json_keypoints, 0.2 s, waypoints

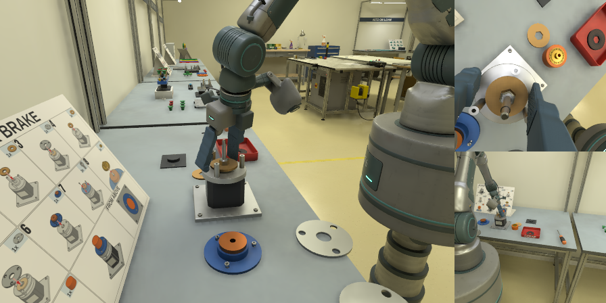R 546 209 112, 11 -26 -96, -65 -75 13, 73. Base. Camera 437 813 376, 18 -91 -38, -98 -19 0
{"arm": {"points": [533.3, 240.9, 226.8, 576.6, 244.3, 105.5, 516.0, 174.3, 117.9]}, "base": [0.0, 0.0, 0.000]}

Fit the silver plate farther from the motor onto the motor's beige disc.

{"arm": {"points": [532.4, 240.3, 232.3, 575.7, 243.8, 111.1, 515.2, 173.8, 123.4]}}
